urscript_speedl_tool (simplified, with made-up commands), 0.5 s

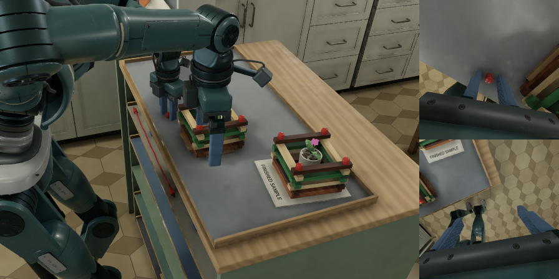R 21 490 642, 0 100 0, 19 0 -98, 110. L -85 754 1101, 0 100 1, 69 0 -73, 32. Base. Camera 781, 3 61 79, 100 -5 0

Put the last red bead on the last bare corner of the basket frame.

right: speedl(in_tool([0.000, 0.000, 0.000, 0.00, 0.00, 0.00]), a=5)
right: rq_move(0)
left: speedl(in_tool([0.000, 0.000, 0.000, 0.00, 0.00, 0.00]), a=5)
left: rq_move(255)
set_base([0.000, 0.000, 0.000])
